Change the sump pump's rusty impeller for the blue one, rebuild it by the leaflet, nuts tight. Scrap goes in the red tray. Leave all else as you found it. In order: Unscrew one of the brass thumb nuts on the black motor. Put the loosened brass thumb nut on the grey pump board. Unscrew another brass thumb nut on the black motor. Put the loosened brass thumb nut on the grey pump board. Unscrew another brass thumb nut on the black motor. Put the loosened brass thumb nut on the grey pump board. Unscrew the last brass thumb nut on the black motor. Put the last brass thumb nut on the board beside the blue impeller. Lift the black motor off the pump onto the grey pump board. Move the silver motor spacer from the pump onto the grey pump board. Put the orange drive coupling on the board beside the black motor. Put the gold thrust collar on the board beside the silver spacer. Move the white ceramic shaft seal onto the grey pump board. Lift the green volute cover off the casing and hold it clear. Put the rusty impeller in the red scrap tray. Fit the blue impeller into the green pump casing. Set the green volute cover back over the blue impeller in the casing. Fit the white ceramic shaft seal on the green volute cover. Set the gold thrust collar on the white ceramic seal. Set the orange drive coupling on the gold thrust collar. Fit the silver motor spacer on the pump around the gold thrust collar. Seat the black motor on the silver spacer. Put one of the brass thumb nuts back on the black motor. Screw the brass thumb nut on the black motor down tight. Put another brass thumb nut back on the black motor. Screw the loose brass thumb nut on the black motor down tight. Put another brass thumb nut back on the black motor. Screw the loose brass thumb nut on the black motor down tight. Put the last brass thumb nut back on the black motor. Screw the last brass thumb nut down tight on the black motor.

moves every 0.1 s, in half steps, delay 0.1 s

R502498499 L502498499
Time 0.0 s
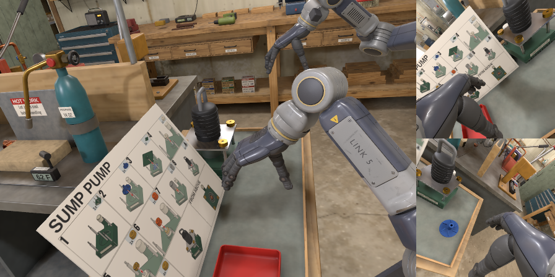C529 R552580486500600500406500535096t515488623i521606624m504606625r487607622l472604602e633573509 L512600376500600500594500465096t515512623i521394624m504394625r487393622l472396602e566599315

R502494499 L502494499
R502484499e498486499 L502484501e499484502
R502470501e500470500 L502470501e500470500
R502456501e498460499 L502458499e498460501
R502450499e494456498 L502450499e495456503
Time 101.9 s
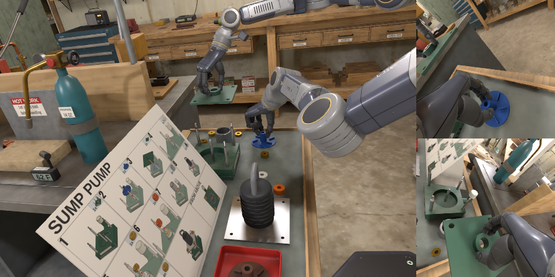C529 R491593500500600500415500447034t514521624i524571625m505570625r490543556l478541551e589532523 L528627473500600500559500419017t515469625i524439626m507435625r490460566l479461560e547571373

Lt501490497i499505498m499507498r500500497l501500497
Lt501488496i499505498
L502496499t501487496i499506498m500506498r500500497l501499497
L503492497r500500497
L502480494r500500497l500500498
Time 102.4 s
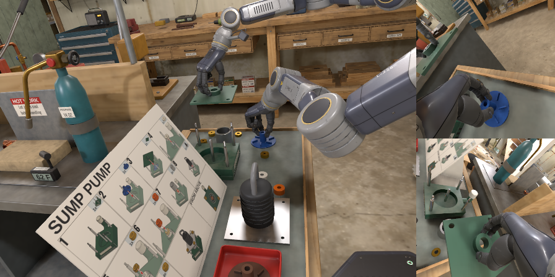C529 R491593500500600500415500447034t514521624i524571625m505570625r490543556l478541551e589532523 L528627473500600500559500419013t515467624i524441625m506437625r490460563l479461556e547571373

L500460492m500507497r500500497l500500498
L495442482e480480488
L486428467r500499497l500499498
L481424451t501487496i499506498m499507497l500499498
L476426439
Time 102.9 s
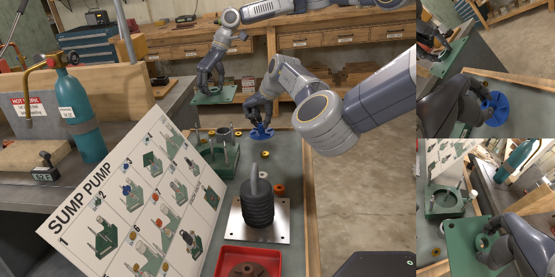C529 R491593500500600500415500447034t514521624i524571625m505570625r490543556l478541551e589532523 L526615470500600500559500419013t515467624i524441625m507437625r490460559l479460553e543568369

L473426434t501485495m499508497r499499499l500499499
L471428434t501483495i498507498m500509497l500499499e477478450
Rt506543482 L464434436t501483494m500510496r500499499e478474452
L453442437i498508497r500499499
L438462447t501486495i499507497m500509496
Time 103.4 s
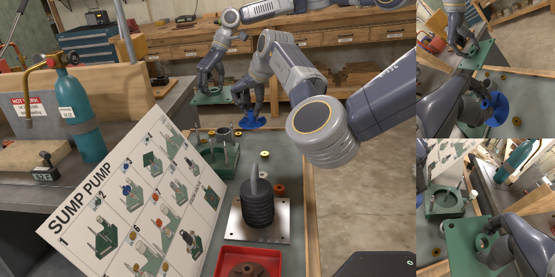C529 R491593500500600500415500447034t514521624i524571625m505570625r490543556l478541551e589532523 L517596453500600500559500420012t515467624i523441625m506437625r490458557l478458551e537563355

L421490465t500489497i499505498m500508497r500499499
L411514483m500507497
L414530496t501488496e494488513
L425538502t501485495i499506498m499508496
L437534503t502483494i499507498m499509496
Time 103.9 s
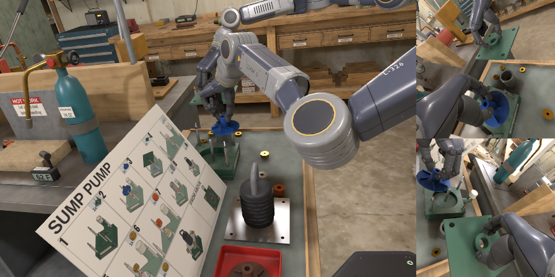C529 R491593500500600500415500447034t515521624i524571625m505570625r490543556l478541551e589532523 L496595445501600500559499419013t515467624i523441625m506437625r490457556l478458551e535560351

L460522501t502483494m500510496
L485508500t501483494
Lt500486495i499506498m500509496
Lt500489497i499504499m499507497
hold
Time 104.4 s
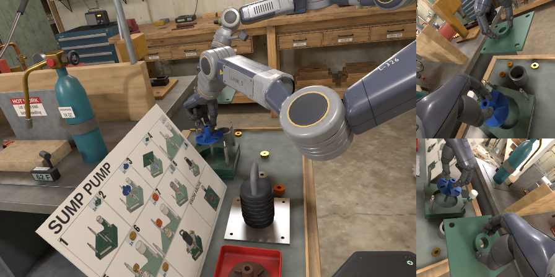C529 R491593500500600500415500447034t515521624i524571625m505570625r490543556l478541551e589532523 L485600446500600500559500419012t515467624i524441625m506437625r490457556l478458551e535559355

hold
L503504497
L503510497
L505514497
L505516497
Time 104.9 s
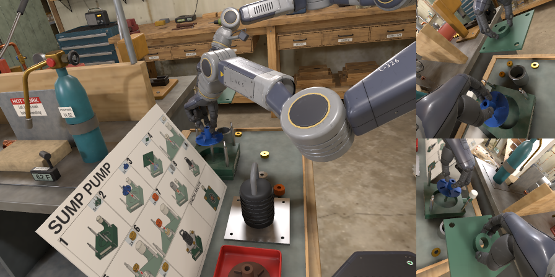C529 R491593500500600500415500447034t515521624i524571625m505570625r490543556l478541551e589532523 L485602446500600500559500419013t515467624i524441625m505437625r490457556l478458551e535560355

L503526497
L503536497
L503546497
L503550497
L503548497e509512507
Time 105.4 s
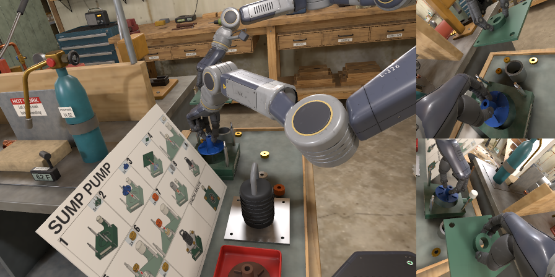C529 R492593500500600500415500447034t515521624i524571625m505570625r490543556l478541551e589532523 L486611447500600500559500419013t515467624i524441625m505437625r490457556l478458551e537564356

L503542497e506508508
L501528496
L503516497t500491498i499504499m500505498
L503508497t500497499i500501499m500502499
Lt500501500i500499500m500499500
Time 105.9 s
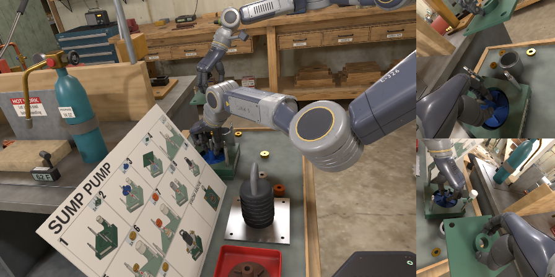C529 R491593500500600500415500447034t515521624i524571625m505570625r490543556l478541551e589532523 L486621446500600500559500419013t515467624i524441625m505437625r490457556l478458551e539567356

Lt500502500i500498500m500498500
L503498497t500503500i500497500m500497500
Lt500504500i500496500m500496500
L503492497i500493500r500501502l500501501
L503466497t500510500i500487500m500490500r500502506l501503503
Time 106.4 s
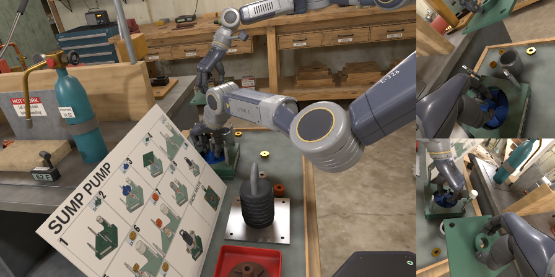C529 R491593500500600500415500447034t515521624i524571625m505570625r490543556l478541551e589532523 L486622446500600500559500419024t515473624i524435625m506433625r490458556l478459551e539567357

R503490490 L505438497t500509500m501492500r500501505l501502505
R499488458 L515418490500494500500t500507500r500501503l500501503
R495486422 L531416478500488500500r500500502l500500502e487482471
R493484400 L559456461500484500500r500500502l500500502e503508453
R493486398 L580502446500480500500r500500502e522538444
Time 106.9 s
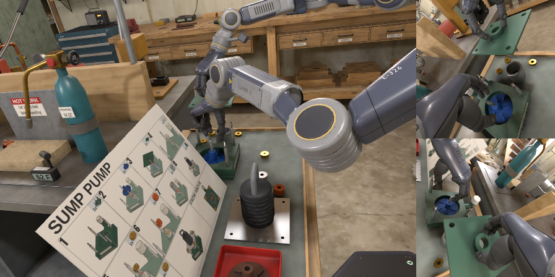C529 R490593489501600500415500447034t515521624i524571625m505570625r490543556l478541551e587531522 L490605444499600500564500423042t515481624i524425625m506425625r490459562l478461556e537564352

R492486402e458476480 L589532442501478498500r500500502l501500502e538554446
R491486406e455476477 L588546446500478500500r500500502e549558453
R491486406e450478471 L585556451498478499500r500500502l500500502
R493488407e452478470 L577562455499478498500
R493492409e452478465 L555566466500482500500l500500501
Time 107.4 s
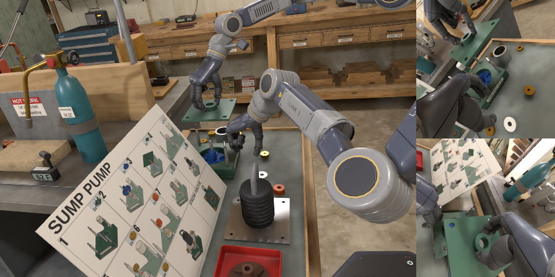C529 R487591460501600500415501447034t515521624i524571625m505570625r490543556l478541551e574523515 L514618428500600500580500440042t515482624i524425625m506425625r490459565l478461559e552580336

R495500415e452488464 L533566478500488500500
R497516437e463504471 L518542488500494500500
R498528464e471514477 L507512496500498500500
R502520486e488510490
R503500497e497502497
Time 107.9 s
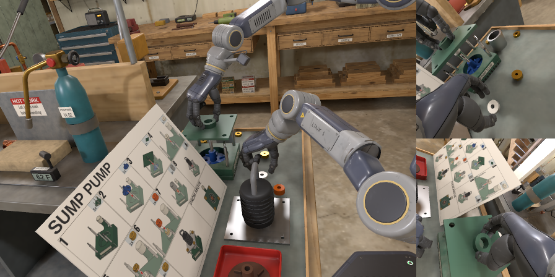C529 R486597446501600500415501447034t515521624i524571625m505570625r490543556l478541551e565523509 L519627425500600501584500445042t515482624i524425625m506425625r490459566l479461559e558586334

Re497500497
hold
hold
hold
Rt503543482 L501500498
R500490500
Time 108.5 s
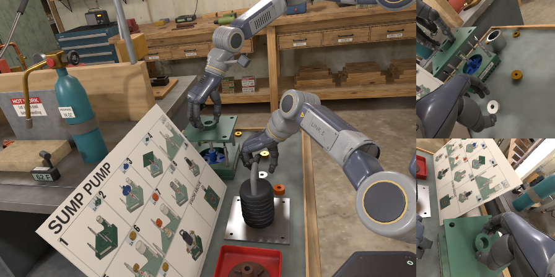C529 R486597446501600500415501447034t515521624i524571625m505570625r490543556l478541551e565523509 L519627426500600500583500445042t515482624i524425625m506425625r490459566l479461559e558586334

L501498496
hold
L502498499
hold
R505494497499502502500
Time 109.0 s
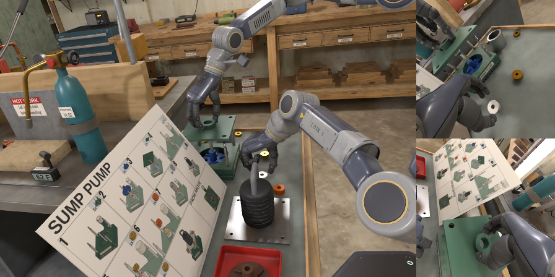C529 R485597447500600500415500447034t514521624i524571625m505570625r490543556l478541551e565523509 L519627426500600500583500445042t515482624i524425625m506425625r490459566l479461559e558586334

R505498495499504502500
R503504497500504500500
R501510496
R502514499
R504514499
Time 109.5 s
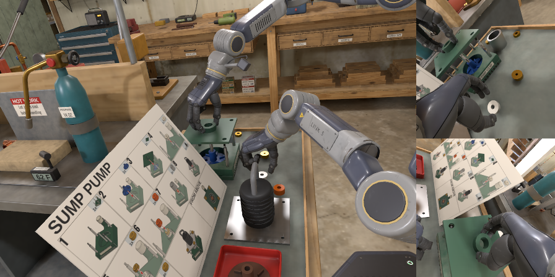C529 R485600446500600500414500449034t514521624i524571625m505570625r490543556l478541551e565524508 L519627426500600500583500445042t515482624i524425625m506425625r490459566l479461559e558586334

R504508499t506543482
R503500497
hold
hold
hold
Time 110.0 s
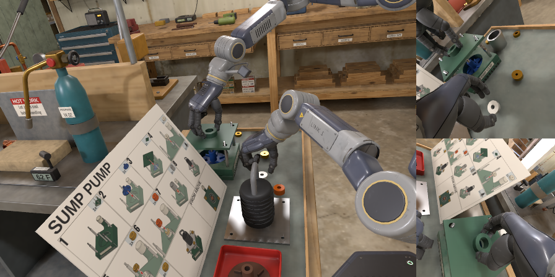C529 R486604446500600500414500449034t514521624i524571625m505570625r490543556l478541551e564527508 L518627426500600500583500445042t515482624i524425625m506425625r490459566l479461559e558586334

R502488499500498500500
R500488500
R498494499
R501500498e493504494
R501498496e493500494
